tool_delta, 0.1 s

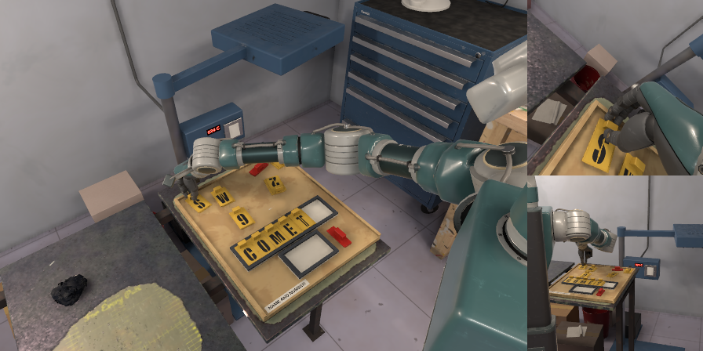R -236 767 741, 0 100 0, -68 0 73, 9, tips 15 33 125, 25 56 127, 6 57 126, -10 40 66, -21 39 60. Camera 808, -3 69 72, 100 4 0

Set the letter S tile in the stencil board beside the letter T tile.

R500500496500500500491t500508497i498495497m500497497r500500498l500500499
